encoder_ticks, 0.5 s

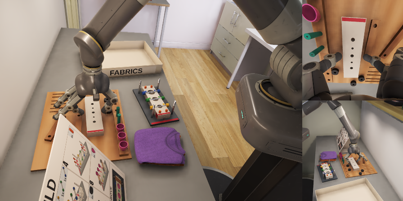R joints -15 49 -15 96 10 42 -52, 645 43 41, 3 1 -100, 87 49 3, 61, tips 0 -43 168, 30 123 158, 0 41 170, -30 124 157. Torso joints 772. Camera 367 574 588, 10 -77 -62, -96 -23 14
1876,2601,1877,3140,2156,2528,1460,61,0,-43,168,30,123,158,0,41,170,-30,124,157,772

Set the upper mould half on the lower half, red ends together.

1881,2613,1882,3138,2163,2514,1460,59,0,-41,166,30,125,157,0,40,170,-30,124,157,772
